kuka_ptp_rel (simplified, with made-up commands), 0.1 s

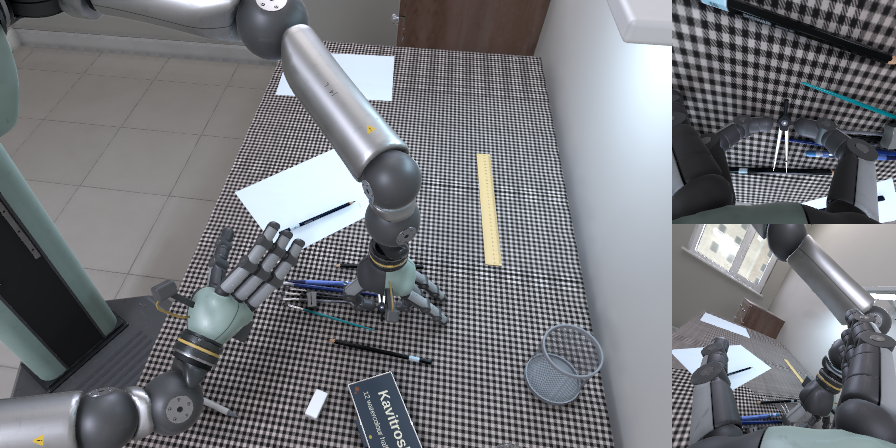R joints 47 14 -74 70 -13 56 100, 491 197 211, -21 92 33, 84 0 55, 126, tips 0 -75 145, 23 74 147, 0 74 147, -23 74 147. L joints 81 32 -107 55 -68 6 149, 636 326 0, 0 -1 -100, -83 -56 1, 21, tips 0 20 129, 23 -102 129, 0 -19 130, -23 -102 129. Torso joints 704. Camera 859 -85 758, -40 52 -76, 80 60 -1

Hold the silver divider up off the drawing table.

R: PTP_REL {A1 -0.01, A2 0.08, A3 0.07, A4 0.14, A5 -0.03, A6 -0.07, A7 0.05}
L: PTP_REL {A1 0.00, A2 -0.11, A3 -0.03, A4 -0.18, A5 -0.03, A6 0.07, A7 -0.06}
L: GRIP(21.8)
